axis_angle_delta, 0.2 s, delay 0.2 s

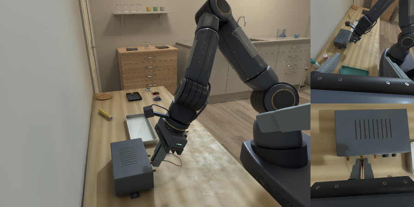R 474 -190 50, 42 -10 -90, -4 -99 9, 7. L 375 112 332, 2 -83 -56, -99 -8 8, 110. Camera 605 258 431, -27 -88 -39, -95 30 -3

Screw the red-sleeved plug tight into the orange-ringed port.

right position: -0.1 -0.1 -0.4; rotation: 1.00 -0.05 -0.02 32.8; gripper: 0.0
left position: 0.1 -0.1 0.0; rotation: 0.81 -0.45 0.38 0.1
